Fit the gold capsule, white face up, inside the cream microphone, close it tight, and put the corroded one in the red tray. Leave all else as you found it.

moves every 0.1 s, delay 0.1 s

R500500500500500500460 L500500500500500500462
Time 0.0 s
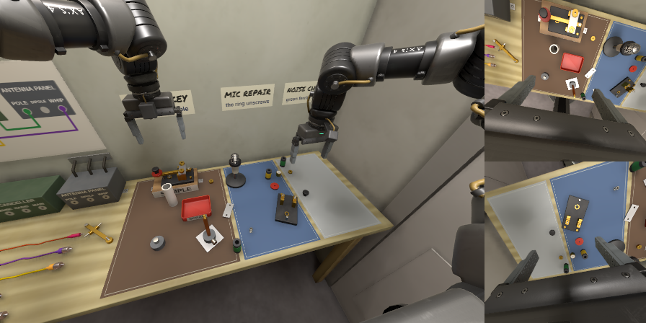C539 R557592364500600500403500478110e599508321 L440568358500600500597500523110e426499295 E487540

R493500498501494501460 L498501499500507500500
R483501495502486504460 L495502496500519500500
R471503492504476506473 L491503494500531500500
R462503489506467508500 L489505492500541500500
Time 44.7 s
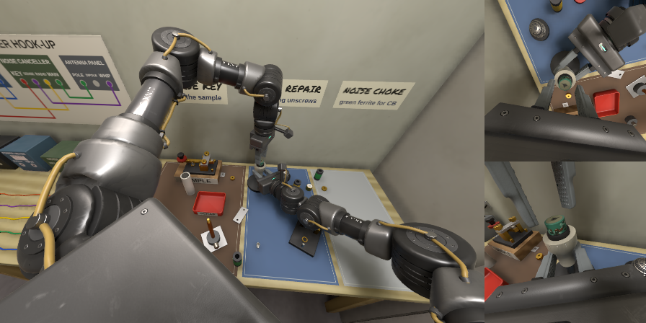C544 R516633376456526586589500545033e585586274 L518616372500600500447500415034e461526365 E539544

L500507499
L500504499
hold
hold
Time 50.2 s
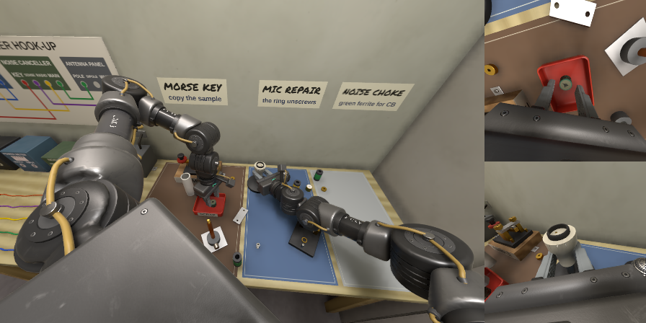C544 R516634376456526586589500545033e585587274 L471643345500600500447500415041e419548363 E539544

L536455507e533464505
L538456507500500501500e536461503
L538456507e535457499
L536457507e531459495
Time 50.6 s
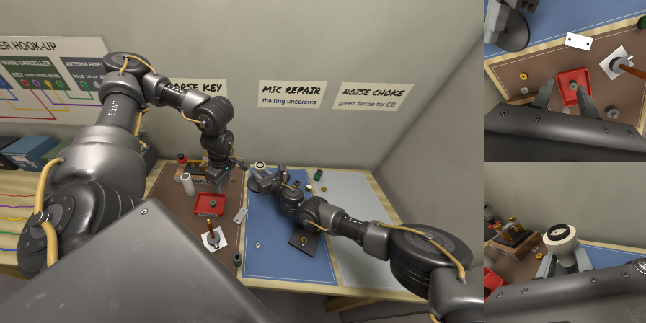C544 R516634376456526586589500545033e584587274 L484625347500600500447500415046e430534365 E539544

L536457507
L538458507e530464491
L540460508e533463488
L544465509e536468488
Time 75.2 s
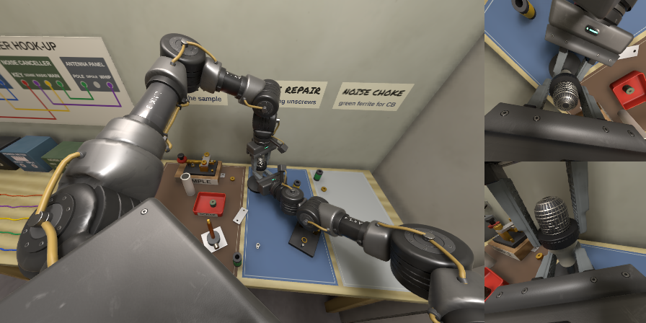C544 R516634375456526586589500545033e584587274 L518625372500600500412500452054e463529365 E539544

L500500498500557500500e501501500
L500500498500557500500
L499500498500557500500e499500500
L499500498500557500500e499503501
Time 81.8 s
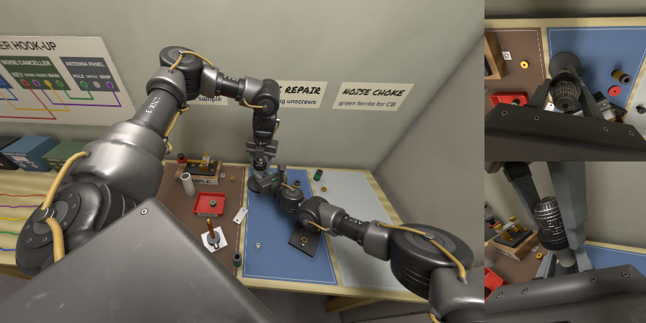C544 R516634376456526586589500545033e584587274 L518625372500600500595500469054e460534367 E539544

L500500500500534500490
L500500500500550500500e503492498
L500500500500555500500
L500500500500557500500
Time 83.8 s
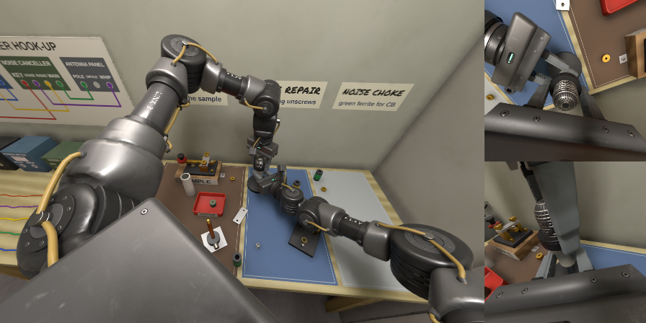C544 R516634375456526586589500545033e584587274 L518625372500600500432500573054e463529365 E539544

L499500498500557500500
L498500499499557500500
L498500499500557500500e497502501
L498500499500557500500
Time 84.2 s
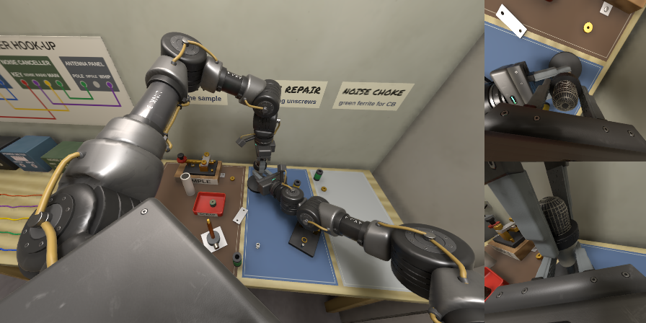C544 R516634375456526586589500545033e584587274 L518625372500600500506500600054e463528365 E539544

L498500499499556500500
L498500499500557500500e498502501
L499500500500557500500
L499500500499556500500
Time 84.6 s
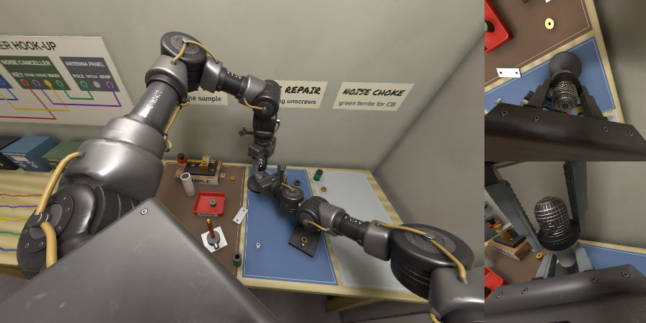C544 R516634376456526586589500545033e584587274 L518625372500600500576500565054e463528365 E539544

L499500500500555500500
L499500500500545500500e508482493
L499500500500525500500
hold
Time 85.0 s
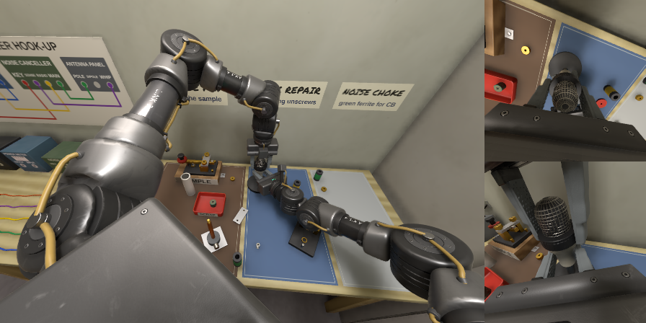C544 R516634376456526586589500545033e585587274 L518625372500600500600500496054e464525364 E539544

hold
L500500500500500500510
hold
hold
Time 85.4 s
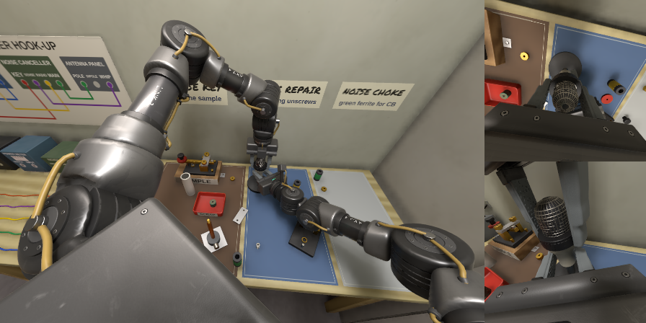C544 R516634376456526586589500545033e585587274 L518625372500600500599500489054e465523363 E539544

hold
L500500500500498500500
L500500500500481500500
L500500500500460500500e494513505
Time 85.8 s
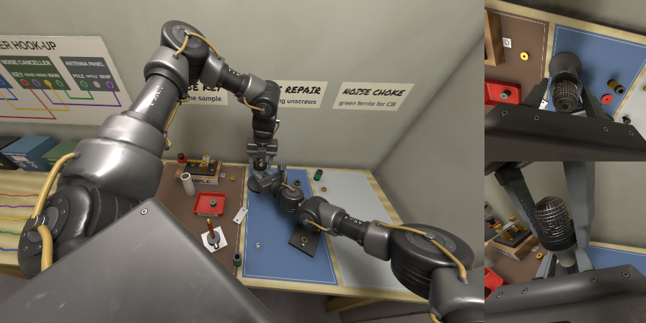C544 R516634376456526586589500545033e585587274 L518625372500600500599500489064e465523363 E539544

L500500500500447500500
L499500500500444500500
L500499500500443500500
L500500500500444500500
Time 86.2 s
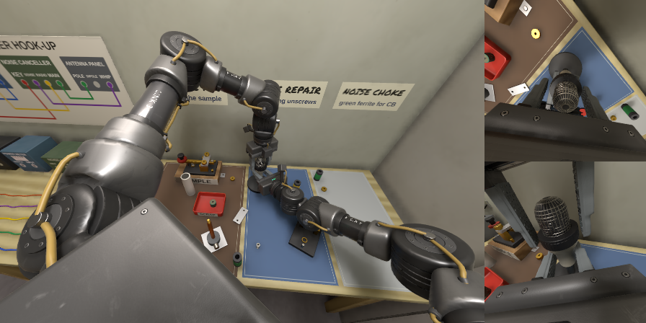C544 R516634375456526586589500545033e585587274 L518625372500600500585500553064e463528365 E539544

L500500500500443500500
L500500500500443500500e500504501
L500500500500442500500
L500500499500443500500
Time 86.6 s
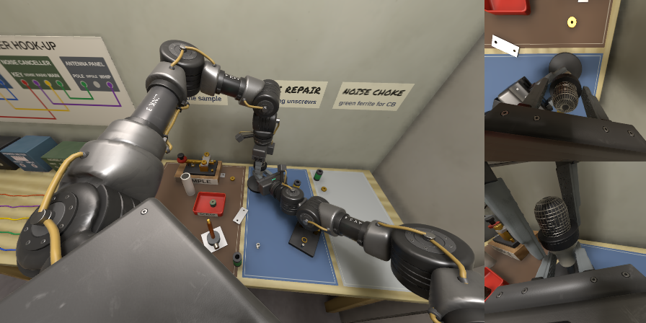C544 R516634375456526586589500545033e585587274 L518625372500600500521500598064e462531366 E539544

L500500500500444500500e497507502
L500500500500444500500
L500500500500442500500e499504501
L500500500500442500500e500500500
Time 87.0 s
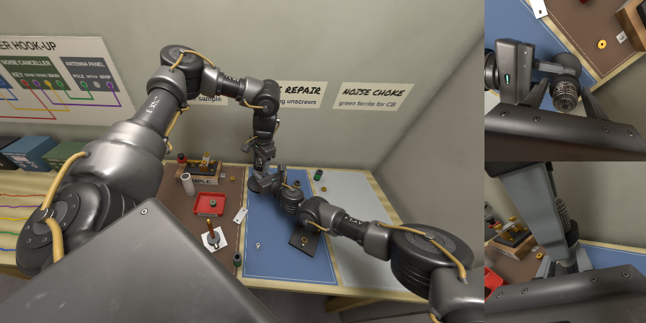C544 R516634375456526586589500545033e585587274 L518625372500600500444500583064e461534367 E539544

L501499500500444500500e501495499
L501500500500443500500e501496499
L500500500500444500500
L500500500500444500500e500501500
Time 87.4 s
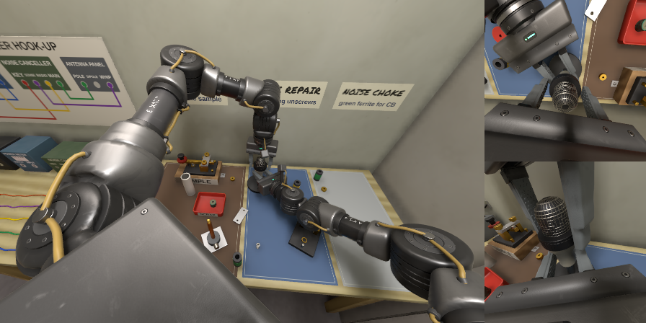C544 R516634376456526586589500545033e584587274 L518625372500600500401500515064e461534367 E539544

L499500500500443500500e499499500
L500500499500443500500
L500500499500443500500e500500500
L500500500500444500500e502496499
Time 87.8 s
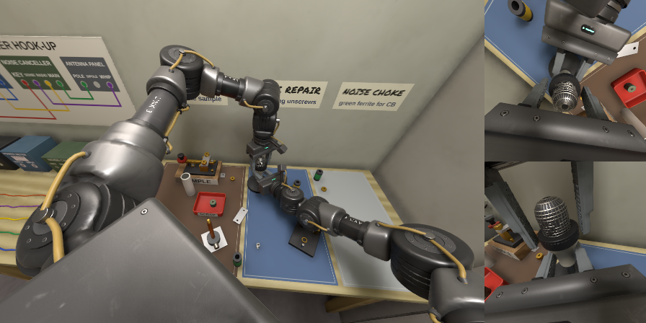C544 R516634376456526586589500545033e584587274 L518625372500600500421500439064e461534367 E539544

L501499500500443500500
L500500500500444500500e499504501
L499501500500444500500e501496499
L500500500500443500500
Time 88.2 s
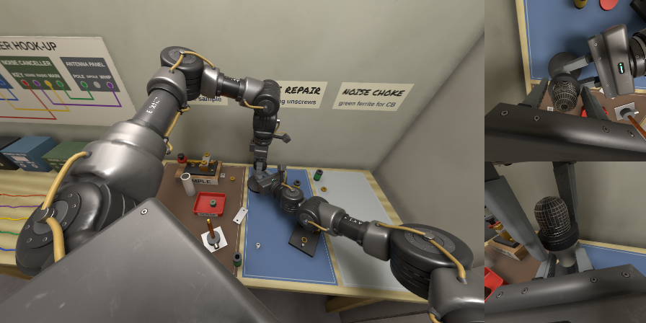C544 R516634376456526586589500545033e584587274 L518625372500600500479500402064e461535367 E539544

L500499500500443500500
L500500500500443500500e497508502
L500500500500444500500e500501500
L500500500500444500500e501496499
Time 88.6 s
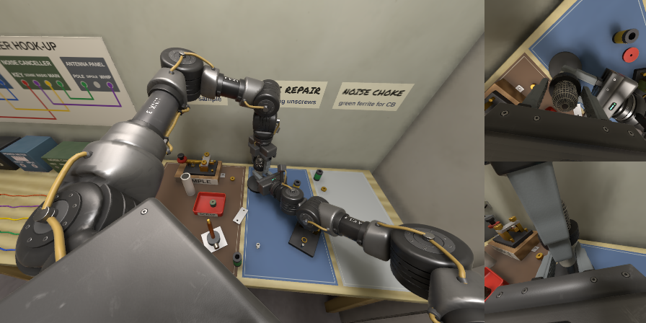C544 R516634376456526586589500545033e584587274 L518625372500600500564500424064e461535367 E539544

L500499500500462500500
L500499500500483500500
L500500500
L500500500500500499460
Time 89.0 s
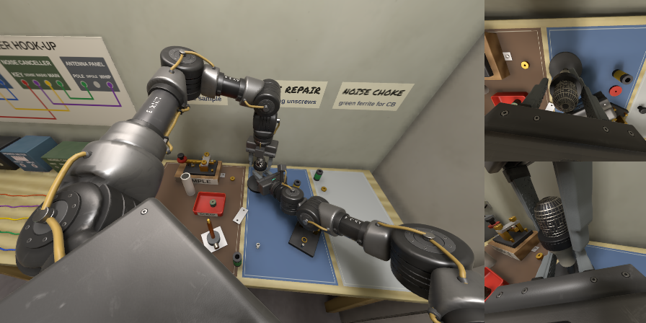C544 R516634376456526586589500545033e584587274 L517625372499600500595501469064e461534367 E539544

L500500500500501499460
L500500500500500500460
L500500500500500501460
L500500500500502500490
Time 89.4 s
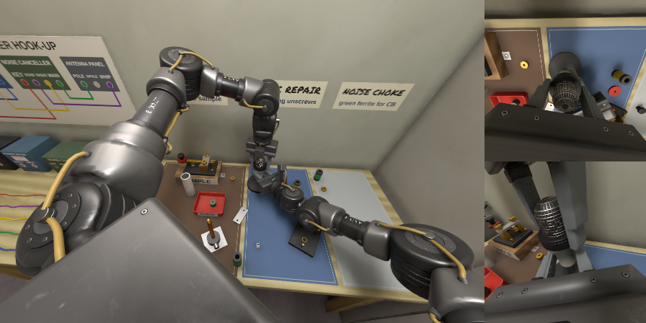C544 R516634376456526586589500545033e585587274 L518625372500600500595500469054e461535367 E539544

L500500500500519501490
L500500500500540501490e505492498
L500500500500553500500
L500500499500555501500
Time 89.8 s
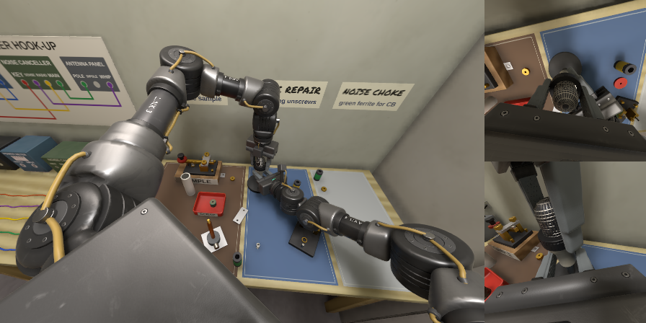C544 R516634376456526586589500545033e585587274 L518625372500600500583500444054e461534367 E539544

L500500499500556501500e503492498
L500500499501557500500
L500500499501558500500e505490497
L501500499501558500500
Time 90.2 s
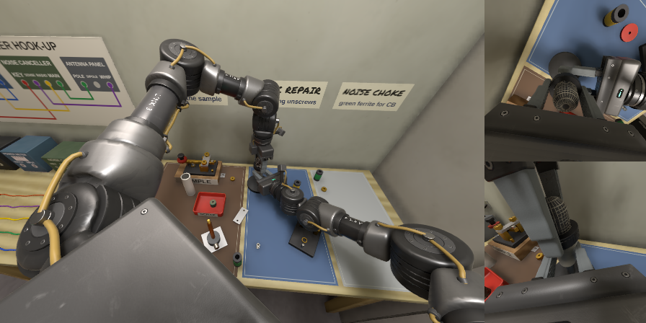C544 R516634375456526586589500545033e585587274 L517625372500600500519500402054e462531366 E539544

L501500499501557500500e501501500
L501500499501557500500
L501500499500556500500
L500500498501557500500e500500500
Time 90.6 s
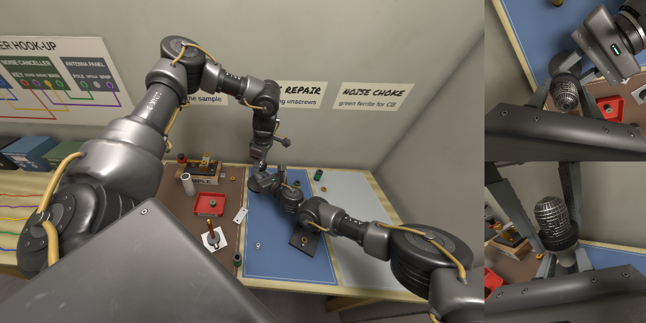C544 R516634375456526586589500545033e585587274 L518625372500600500441500419054e463529365 E539544

L500500498501557500500
L500500498500557500500
L500500498500557500500e500500500
L500500498500558499500
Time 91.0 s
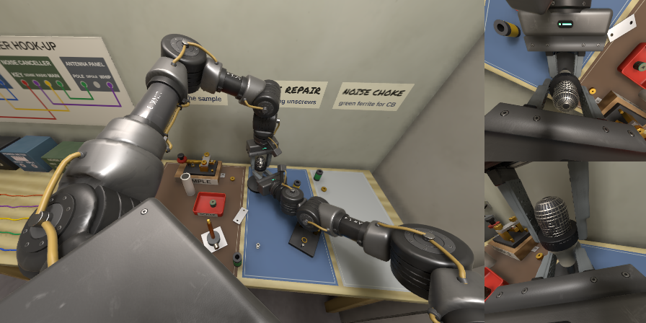C544 R516634375456526586589500545033e585587274 L518625372500600500401499486054e463529365 E539544

L500500498500557499500
L500500498500557499500e498503501
L500500498500557500500
L499500498500558500500
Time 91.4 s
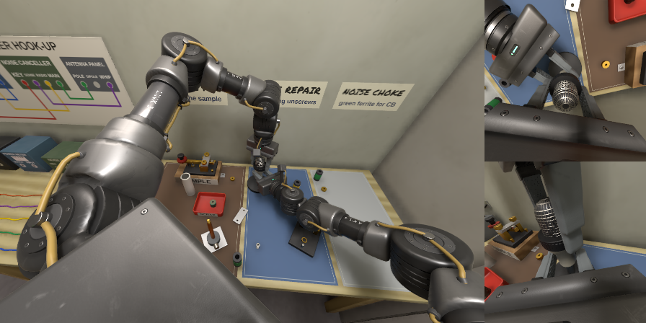C544 R516634375456526586589500545033e584587274 L518625372500600500422499562054e463529365 E539544

L499500498500557499500e497503501
L499500498499556500500
L499500499499557500500e498503501
L499500499500557500500
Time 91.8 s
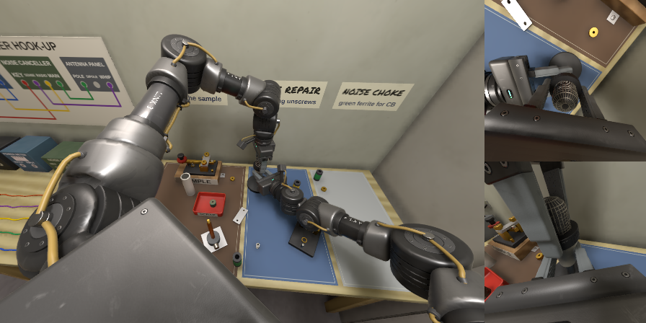C544 R516634375456526586589500545033e584587274 L518625372500600500491500600054e463529365 E539544

L499500499499557500500
L499500499499557500500e498502501
L499500499500556500500
L499500499500556500500
